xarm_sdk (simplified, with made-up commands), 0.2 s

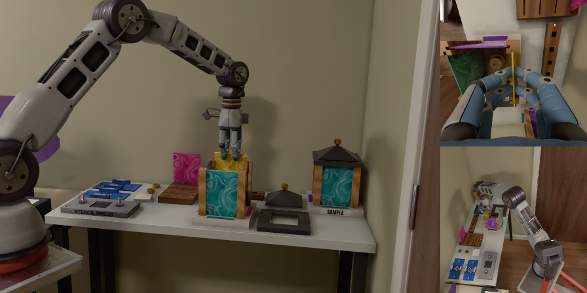R 903 -161 181, 1 1 -100, 92 39 1, 0, tips 18 -6 145, 18 6 146, -18 6 145, -18 -6 145. Base. Camera -138 -849 470, 80 56 -20, 57 -82 1
arm.set_servo_cartesian([903.1, -161.1, 180.6, 179.5, -0.3, 112.9])
arm.set_gripper_position(0)
arm.move_thumb(18.0, -6.2, 145.3)
arm.move_index(18.4, 6.0, 146.0)
arm.move_middle(-18.4, 6.3, 145.2)
arm.move_ring(-18.4, -6.0, 145.4)
base.move(0.0, 0.0, 0.0)

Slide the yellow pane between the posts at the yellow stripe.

arm.set_servo_cartesian([903.1, -161.0, 158.9, 179.3, -0.2, 113.0])
arm.set_gripper_position(2)
arm.move_thumb(17.5, 17.9, 129.5)
arm.move_index(19.4, -30.8, 119.1)
arm.move_middle(-17.4, -26.7, 122.2)
arm.move_ring(-17.4, 27.9, 121.4)
base.move(-0.1, -0.1, 0.0)
